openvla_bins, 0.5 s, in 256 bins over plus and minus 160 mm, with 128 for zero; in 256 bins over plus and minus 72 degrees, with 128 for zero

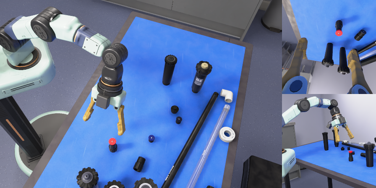R -110 87 761, -20 82 53, 92 35 -19, 100. Camera 828, 5 -56 -82

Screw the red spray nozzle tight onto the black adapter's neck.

done
